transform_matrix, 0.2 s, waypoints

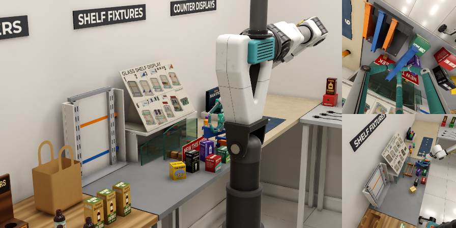R 446 -544 131, 40 2 -91, -6 100 0, 9, tips 0 -18 199, 3 5 199, -7 5 198. Base. Camera -739 1393 837, 57 -77 -27, -80 -59 -1
matrix: -0.913 -0.055 0.404 0.446 -0.052 0.998 0.020 -0.544 -0.404 -0.002 -0.915 0.131; gripper: 0.009; thumb: 0.000 -0.018 0.199; index: 0.003 0.005 0.199; middle: -0.007 0.005 0.198
base: 0.000 0.000 0.000

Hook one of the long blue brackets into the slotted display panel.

matrix: -0.914 -0.056 0.403 0.464 -0.052 0.998 0.022 -0.480 -0.403 -0.001 -0.915 0.139; gripper: 0.000; thumb: 0.000 -0.005 0.195; index: -0.005 -0.008 0.194; middle: -0.001 -0.002 0.195
